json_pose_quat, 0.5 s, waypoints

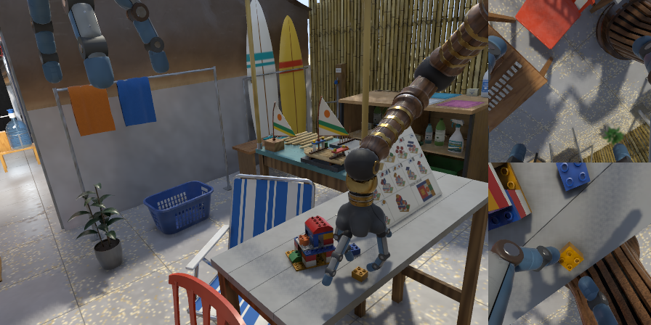R 369 -120 55, 0 0 -100, -100 0 0, 41, tips 0 -31 179, 145 0 158, 0 30 179, -145 0 158. L 368 479 634, 0 0 -100, 0 -100 0, 195, tips 0 110 179, 110 0 179, 0 -110 179, -110 0 179. Base. Camera -65 572 642, 75 -57 -33, -63 -77 -10
{"right": {"position": [0.369, -0.120, 0.055], "rotation": [0.003, 0.708, -0.706, 0.000], "gripper": 0.041, "thumb": [0.000, -0.031, 0.179], "index": [0.145, 0.000, 0.158], "middle": [0.000, 0.030, 0.179], "ring": [-0.145, 0.000, 0.158]}, "left": {"position": [0.368, 0.479, 0.634], "rotation": [0.001, 1.000, -0.001, 0.001], "gripper": 0.195, "thumb": [0.000, 0.110, 0.179], "index": [0.110, 0.000, 0.179], "middle": [0.000, -0.110, 0.179], "ring": [-0.110, 0.000, 0.179]}, "base": [0.000, 0.000, 0.000]}

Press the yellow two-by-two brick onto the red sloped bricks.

{"right": {"position": [0.369, -0.120, 0.051], "rotation": [0.002, 0.708, -0.706, 0.000], "gripper": 0.042, "index": [0.146, 0.000, 0.157], "middle": [0.000, 0.032, 0.179], "ring": [-0.146, 0.000, 0.157]}, "left": {"position": [0.368, 0.478, 0.633], "rotation": [-0.001, 1.000, 0.000, -0.001]}}
